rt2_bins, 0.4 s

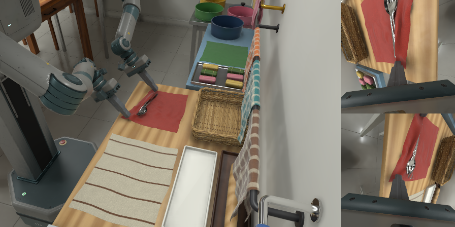R 502 5 837, 62 0 -79, 79 -1 62, 0. L 565 223 838, 62 0 -78, -78 0 -62, 0. Base. Camera 877 -787 1616, -16 73 -67, 97 25 3

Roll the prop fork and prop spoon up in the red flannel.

0 125 127 127 128 128 128 255 117 128 124 128 128 128 255 128 128 128
